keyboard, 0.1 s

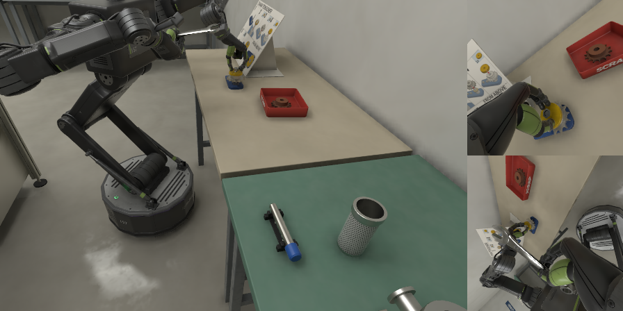R -166 222 891, 9 -15 99, 32 94 11, 1, tips 16 38 125, 24 54 126, 7 54 125, -10 43 55, -22 42 50. L 29 391 1102, -1 100 -1, -95 -1 -31, 26, tips 15 -26 125, 23 -67 126, 6 -67 125, -10 -40 66, -21 -39 60. Base. Camera 1325, 3 61 79, 100 -4 0

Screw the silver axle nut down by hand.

R> x1 L> a1 q7 x10 thumb 0 -1 0 index 0 1 0
